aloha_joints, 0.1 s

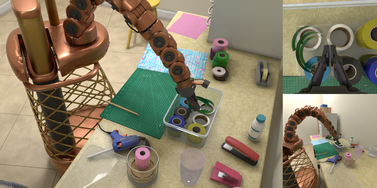R joints 39 16 24 23 -68 4 -154, 412 -548 805, 33 -35 -88, -72 -69 0, 2. Torso joints 589. Camera -154 -1321 1770, 27 67 -69, 93 -37 0
[0.687, 0.279, 0.414, 0.400, -1.179, 0.076, -2.687, 0.02, 0.589]

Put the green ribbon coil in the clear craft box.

[0.687, 0.280, 0.414, 0.399, -1.178, 0.075, -2.688, 0.43, 0.589]
